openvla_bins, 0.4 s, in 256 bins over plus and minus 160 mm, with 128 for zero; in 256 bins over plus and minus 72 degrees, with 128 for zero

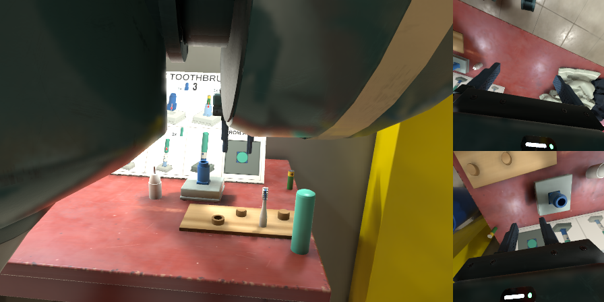R 25 -9 714, -4 96 27, -99 -6 8, 44. L -394 -137 453, -3 96 28, -100 -1 -7, 110. Base. Camera 301, 3 -96 -28

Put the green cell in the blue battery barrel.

192 135 146 127 143 133 101 128 128 128 128 128 128 255 128 128 128
